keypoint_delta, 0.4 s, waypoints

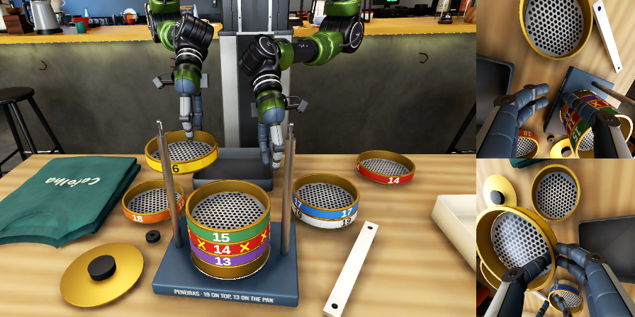R -119 291 662, -2 97 -24, 11 24 96, 0, tips 0 -7 145, 12 7 146, -12 6 146. L 68 338 600, 5 97 -23, 17 -23 -96, 20, tips 0 19 145, 12 -18 146, -12 -18 146. Base. Camera 485, -1 48 88, 100 3 0

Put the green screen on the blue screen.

R425582544487502509494501508t500531478i500474485m500474485 L428458428471502500493502510t500500500i500499500m500500500
